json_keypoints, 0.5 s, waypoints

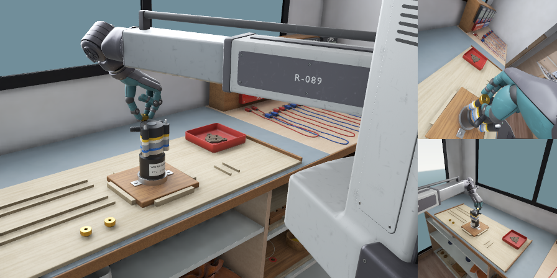R 658 338 200, 1 -1 -100, 34 -94 2, 15, tips 9 32 121, 24 62 122, 6 63 123, -8 29 64, -17 31 56. Base. Camera -399 533 572, 87 -31 -38, -32 -95 3
{"arm": {"points": [656.6, 339.7, 320.2, 652.0, 354.6, 200.0, 664.0, 321.5, 200.6], "thumb": [8.7, 32.3, 120.9], "index": [23.7, 61.7, 122.3], "middle": [5.9, 63.5, 122.7], "ring": [-7.5, 29.1, 64.4], "little": [-16.7, 30.7, 56.5]}, "base": [0.0, 0.0, 0.000]}

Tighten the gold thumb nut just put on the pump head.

{"arm": {"points": [658.1, 338.9, 321.0, 652.7, 355.8, 200.8, 665.4, 320.4, 201.2], "thumb": [8.2, 31.6, 121.0], "index": [23.8, 62.8, 122.3], "middle": [6.0, 64.6, 122.7], "ring": [-8.0, 29.1, 64.9], "little": [-16.2, 30.7, 57.1]}, "base": [0.0, -0.1, 0.000]}
